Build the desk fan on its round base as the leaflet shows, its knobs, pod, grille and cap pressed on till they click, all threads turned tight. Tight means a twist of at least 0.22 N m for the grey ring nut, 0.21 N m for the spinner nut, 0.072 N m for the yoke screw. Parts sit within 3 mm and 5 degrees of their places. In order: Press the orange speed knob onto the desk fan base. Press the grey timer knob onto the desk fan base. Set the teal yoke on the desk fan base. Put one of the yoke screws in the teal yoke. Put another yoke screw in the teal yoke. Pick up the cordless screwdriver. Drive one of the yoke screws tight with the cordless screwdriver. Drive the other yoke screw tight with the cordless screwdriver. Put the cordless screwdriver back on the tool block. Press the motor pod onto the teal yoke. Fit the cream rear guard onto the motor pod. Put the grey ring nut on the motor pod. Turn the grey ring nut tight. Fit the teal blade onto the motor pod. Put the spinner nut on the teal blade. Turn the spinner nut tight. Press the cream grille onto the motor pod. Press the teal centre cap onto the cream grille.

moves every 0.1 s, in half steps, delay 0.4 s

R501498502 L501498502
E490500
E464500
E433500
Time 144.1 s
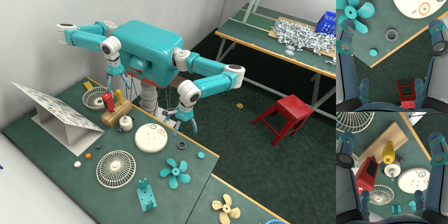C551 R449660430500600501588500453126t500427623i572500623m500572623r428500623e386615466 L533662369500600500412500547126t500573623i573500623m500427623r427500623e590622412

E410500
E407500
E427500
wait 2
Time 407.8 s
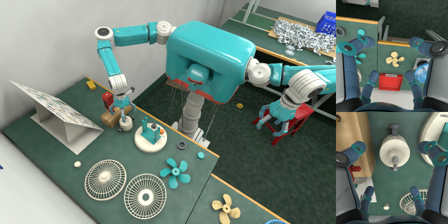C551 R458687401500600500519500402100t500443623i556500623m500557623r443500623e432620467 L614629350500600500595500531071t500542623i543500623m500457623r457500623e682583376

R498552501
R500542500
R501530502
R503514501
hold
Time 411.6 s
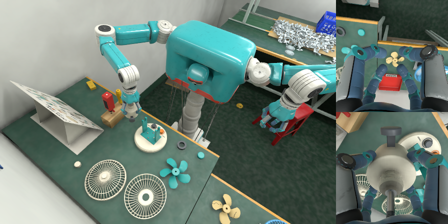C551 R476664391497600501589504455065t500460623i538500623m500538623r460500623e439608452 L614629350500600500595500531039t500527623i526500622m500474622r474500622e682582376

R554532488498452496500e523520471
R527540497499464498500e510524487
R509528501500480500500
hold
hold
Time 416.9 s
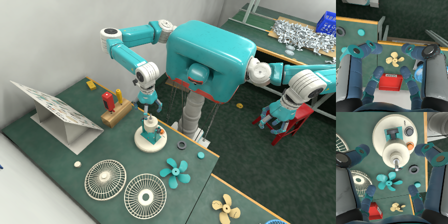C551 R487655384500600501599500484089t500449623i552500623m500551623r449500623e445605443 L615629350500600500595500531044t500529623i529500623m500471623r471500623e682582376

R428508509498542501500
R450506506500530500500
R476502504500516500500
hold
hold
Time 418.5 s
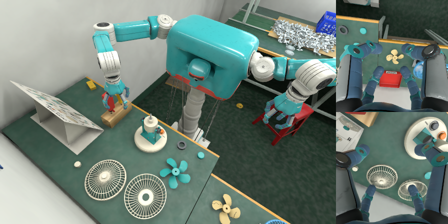C551 R459646386500600500574499433089t500449623i552500623m500551623r449500623e437605455 L614618350500600500595500531044t500529623i529500623m500471623r471500623e682573376

hold
hold
hold
B502500500
L501496502 B511500500
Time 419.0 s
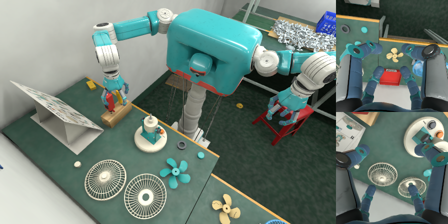C551 R458642386500600500574499433089t500449623i552500623m500551623r449500623e438606454 L614615350500600500595500531044t500529623i529500623m500471623r471500623e682568376

B524500500
B532500500
B530500500
B519500500
B506500495
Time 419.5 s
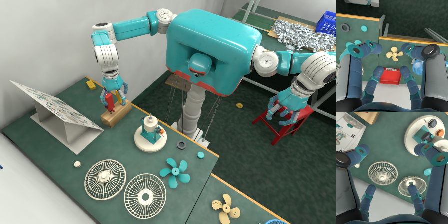C551 R456642383500600499574499433089t500449623i552500623m500551623r449500623e435606450 L612614346500600500595500531044t500529623i529500623m500471623r471500623e679568371

B500500481
R503494507 B498500462
R495502498 L493500494 B497500446
B496500439
R502496504 B497498443
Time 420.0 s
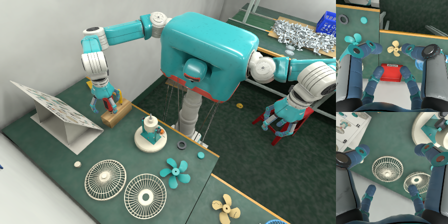C551 R450642378500600499573500431089t500449623i552500623m500551623r449500623e430606446 L605614339500600500596500529044t500529623i529500623m500471623r471500623e673567363

B497496457
R500498500 B498494473
L500498500
R500498497
R504496499
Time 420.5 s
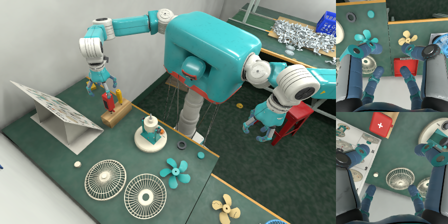C551 R441642400500600499559499419089t500449623i552500623m500551623r449500623e434606470 L586614332500600500599500511044t500529623i529500623m500471623r471500623e657568343

L505496504
hold
hold
hold
hold
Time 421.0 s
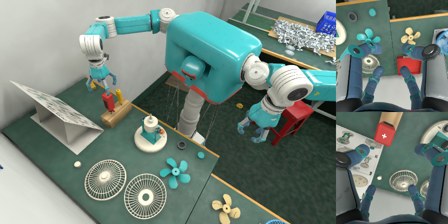C551 R440642402500600499557499418089t500449623i552500623m500551623r449500623e435606473 L584614332500600500600500509044t500529623i529500623m500471623r471500623e655568342

hold
hold
L487516499499488498500 B500500500
L472536498497472500500
L455558495496456501500e449608411
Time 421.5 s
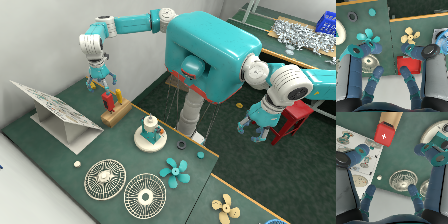C551 R440642402500600500557499418089t500449623i552500623m500551623r449500623e435606473 L584614332500600500600500509044t500529623i529500623m500471623r471500623e655568342

L437574491493444500500e427612412
L424584493492438499500e409600425
L418586495491434501500
L415586495491430504500
L414584493491430504500e407556470
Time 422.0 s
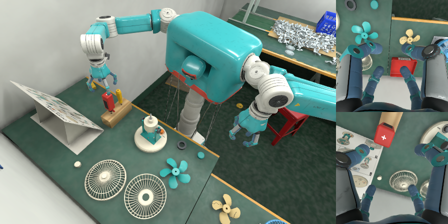C551 R440642402500600500557500418089t500449623i552500623m500551623r449500623e435606473 L574627330501600497592500538044t500529623i529500623m500471623r471500623e645588325

L407576490491432504500
L401566490491432504500e399546486
L397560490490430507500e393536495
L393552491489430508500e392532504
L390548495490430510500
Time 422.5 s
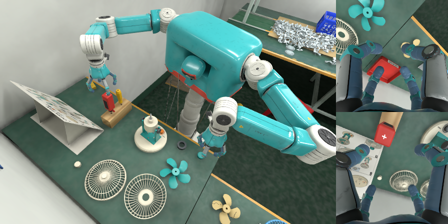C551 R440642402500600500557500418089t500449623i552500623m500551623r449500623e435606473 L550650328503600491552507585044t500529623i529500623m500471623r471500623e618607314

L390550498490432510500
L394556500490432510500
L398564502489432513500
L402572504489432513500
L407578505489432513500
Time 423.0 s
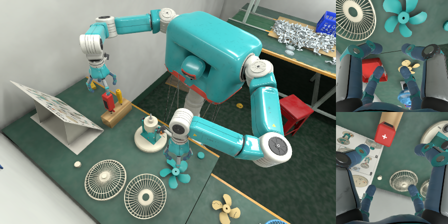C551 R440642402500600500557500418089t500449623i552500623m500551623r449500623e435606473 L521665326505599484490516598044t500529623i529500623m500471623r471500623e588618316

L418584502489432515500
L430588499489436515500
L452582495489446513500
L475568493493458510500
L494540492496474508500
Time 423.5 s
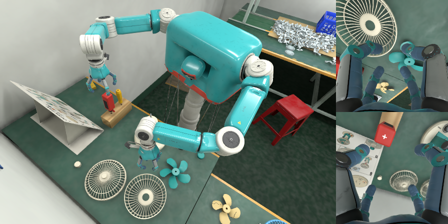C551 R440642402500600500557499418089t500449623i552500623m500551623r449500623e435606473 L495686327507597478432521571044t500529623i529500623m500471623r471500623e563630331

hold
L502500499
hold
hold
L506510498
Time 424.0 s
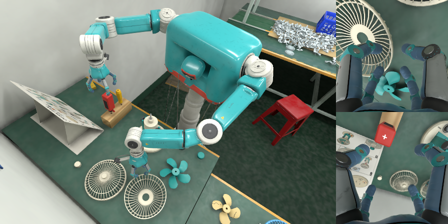C551 R440642402500600500557500418089t500449623i552500623m500551623r449500623e435606473 L487700325508597475412519544044t500529623i529500623m500471623r471500623e555636342

L510524493
L510532493
L507532493
L505528494
L504520495
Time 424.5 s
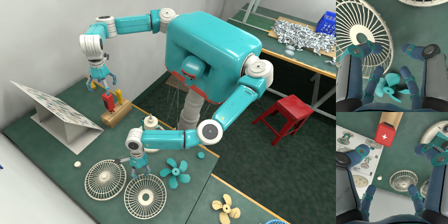C551 R440642402500600500557499418089t500449623i552500623m500551623r449500623e435606473 L488704325508597475412518544044t500529623i529500623m500471623r471500623e555637342

hold
L502500499
hold
Lt500496500i496500500m500504500r504500500
hold
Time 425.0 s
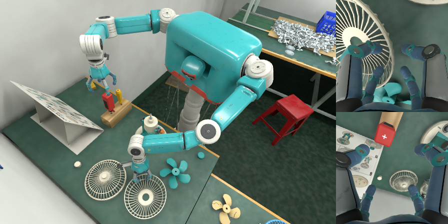C551 R440642402500600500557499418089t500449623i552500623m500551623r449500623e435606473 L489711323508597475412518544044t500529623i529500623m500471623r471500623e554639345

Lt500496500i496500500m500504500r504500500
Lt500496500i496500500m500504500r504500500
Lt500496500i496500500m500504500r504500500
Lt500496500i496500500m500504500r504500500
Lt500495500i496500500m500504500r504500500
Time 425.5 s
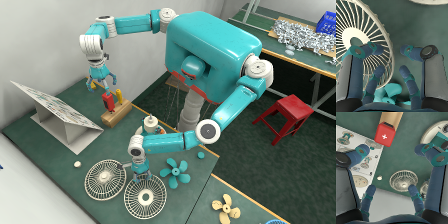C551 R440642402500600500557499418089t500449623i552500623m500551623r449500623e435606473 L489711323508597475412518544037t500525623i525500623m500475623r475500623e554639345

Lt500495500i496500500m500504500r504500500
Lt500495500i496500500m500504500r504500500
Lt500495500i495500500m500505500r505500500
Lt500495500i495500500m500505500r505500500
Lt500495500i495500500m500505500r505500500
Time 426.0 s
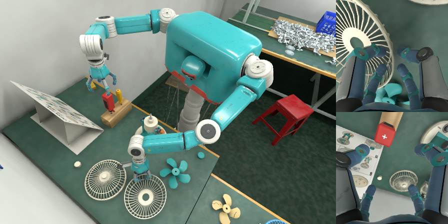C551 R440642402500600500557499418089t500449623i552500623m500551623r449500623e435606473 L489711323508597475412518544025t500518623i520500623m500480623r480500623e555639345

Lt500501500i495500500m500505500r505500500
Lt500502500i495500500m500505500r505500500
Li495500500m500505500r505500500
Li495500500m500505500r505500500
Li495500500m500506500r505500500
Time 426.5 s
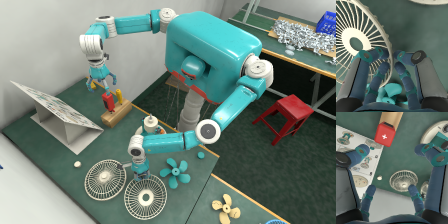C551 R440642402500600500557499418089t500449623i552500623m500551623r449500623e435606473 L489711323508597475412518544013t500512623i514500623m500486623r486500623e555639345

Li494500500m500501500r501500500
Li494500499m500500499r500500499
L501498502t500492496i488500492m500514492r514500492
Lt500481488i473500478m500529478r530500478
Lt500472478i463500460m500539461r540500460
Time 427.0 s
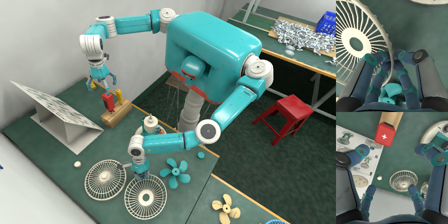C551 R440642402500600500557499418089t500449623i552500623m500551623r449500623e435606473 L489710323508597475412518544011t500515623i508500624m500491624r490500624e555639345

Lt500473478i461500455m500540456r540500456
Lt500476480r540500456
Lt500477481i462500458m500539457
hold
hold
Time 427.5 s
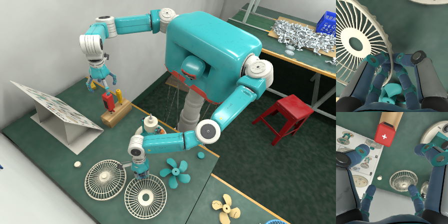C551 R440642402500600500557499418089t500449623i552500623m500551623r449500623e435606473 L489711323508597475412518544001t500508620i505500622m500493622r493500623e555639345

L501478502
L501454502500502500500
L505428504503516500500
L511410512506534501500e536470447
L522402524506548501500e549466441
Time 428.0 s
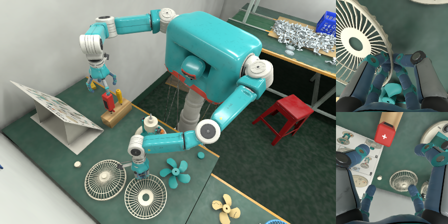C551 R440642402500600500557499418089t500449623i552500623m500551623r449500623e435606473 L489709323508597475412518544001t500508620i505500622m500493622r493500623e555639344

L532402538504556502500t500478483i462499458m500539456r540499456e555470443
L542406551501560504500e560476450
L549412561499562506500e557474456
L555420566498562504500i463499458r540499456e550472464
L556424568497560502500i463499458m501540455r540499456e542468470
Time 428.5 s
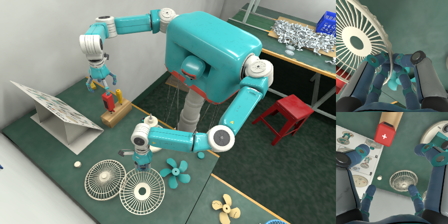C551 R440642402500600500557499418089t500449623i552500623m500551623r449500623e435606473 L493687328498597478432515571001t500508620i505500622m500493622r493500623e566632330

L553424570497560500500i463499458m501540455r540499456
L551424572499562498500i463499458m501540455r540499455
L546426575500562497500i463498458m501540455r540499455
L543428580499560496500i463498458r540498455e494462492
L536432588499560496500i463498458m501540454r540498455e479442495
